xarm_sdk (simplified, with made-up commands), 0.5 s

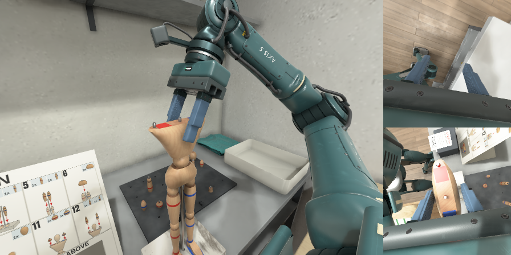R 322 -217 360, 0 42 -91, 100 -3 -2, 53. L 182 511 101, 1 0 -100, 99 10 1, 66. Base. Head -40 20. Camera 101 -60 463, 72 -60 -34, -64 -77 0
right.set_servo_cartesian([322.0, -216.9, 359.6, -178.9, -25.0, 88.0])
right.set_gripper_position(407)
left.set_servo_cartesian([182.0, 511.4, 101.2, 179.3, -0.1, 95.9])
left.set_gripper_position(507)
base.move(0.0, 0.0, 0.0)
head.move(-40.0, 20.0)

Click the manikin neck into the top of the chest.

right.set_servo_cartesian([324.0, -265.9, 368.3, -179.0, -25.5, 88.5])
left.set_servo_cartesian([182.0, 511.4, 101.3, 179.3, -0.1, 95.9])
head.move(-40.0, 20.1)
